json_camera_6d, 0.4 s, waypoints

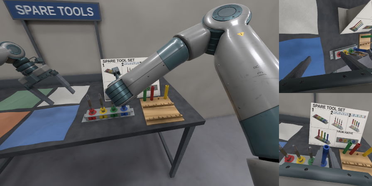R -96 3 580, -14 1 99, 99 -8 14, 21. L -428 23 569, 41 73 55, 89 -46 -6, 128. Base. Head -11 32. Camera 449, 0 -85 -53
{"right": {"position": [-0.096, 0.003, 0.580], "rotation": [-0.080, -0.997, 0.002, 0.987, -0.079, 0.137], "gripper": 0.021}, "left": {"position": [-0.428, 0.023, 0.569], "rotation": [-0.210, -0.510, 0.834, 0.886, -0.461, -0.058], "gripper": 0.128}, "base": [0.000, 0.000, 0.000], "head": [-0.201, 0.550]}

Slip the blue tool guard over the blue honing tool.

{"right": {"position": [-0.096, 0.008, 0.582], "rotation": [-0.079, -0.997, 0.003, 0.987, -0.078, 0.138], "gripper": 0.000}, "left": {"position": [-0.427, 0.023, 0.569], "rotation": [-0.210, -0.510, 0.834, 0.886, -0.460, -0.058], "gripper": 0.128}, "base": [0.000, 0.000, 0.000], "head": [-0.201, 0.550]}
